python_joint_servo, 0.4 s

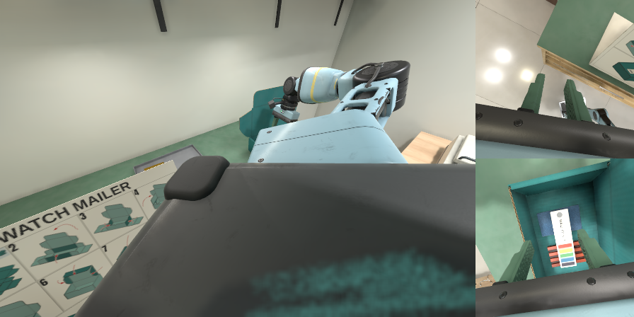R joints 81 125 -91 79 120 -75 80, 83 -752 1011, 14 15 -98, 75 -66 0, 65. L joints 114 65 -92 130 80 -74 -135, 433 242 1082, 39 -16 -91, -38 -93 0, 30. Torso joints 487. Base. Head -73 41. Camera 78 -80 1417, 22 -72 -66, -96 -29 0
right.servo_j([1.414, 2.175, -1.580, 1.377, 2.096, -1.306, 1.389])
right.gripper.move(0.065)
left.servo_j([1.993, 1.133, -1.608, 2.268, 1.389, -1.298, -2.359])
left.gripper.move(0.030)
torso.move(0.487)
base.move(0.000, 0.000, 0.000)
head.move(-1.273, 0.721)

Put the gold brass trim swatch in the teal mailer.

right.servo_j([1.313, 2.233, -1.366, 1.760, 2.009, -1.301, 1.569])
right.gripper.move(0.080)
left.servo_j([1.994, 1.133, -1.607, 2.270, 1.390, -1.299, -2.358])
